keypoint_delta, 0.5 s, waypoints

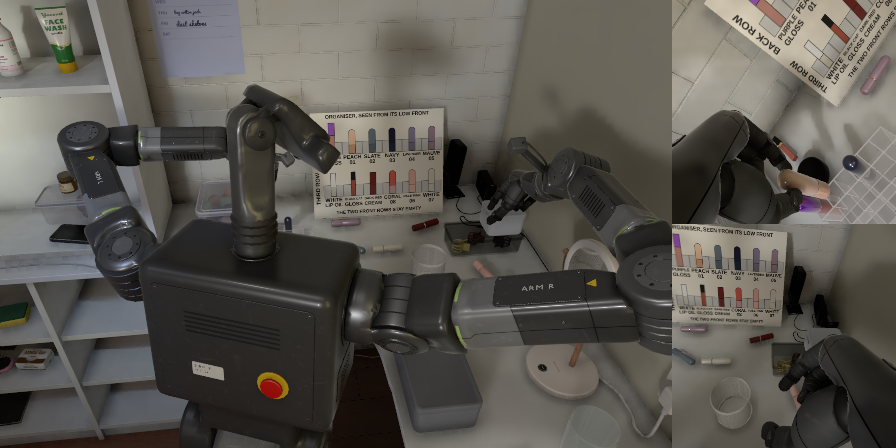R 311 579 858, -48 87 13, 26 0 97, 20, tips 15 22 124, 15 71 125, 6 44 74, -10 40 66, -21 39 60. L -177 689 1102, -8 100 4, -29 1 -96, 7, tips 15 -31 124, 15 -61 125, 6 -45 62, -10 -42 56, -22 -42 51. Base. Camera 862, 0 58 82, 100 1 0

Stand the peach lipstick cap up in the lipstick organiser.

R500500500501500504498500496t500500500i500500500m500500500r500500500l500500500 L500553499502500508498500495t501492498i501508498m500500500r499500500l501501501 B500500500
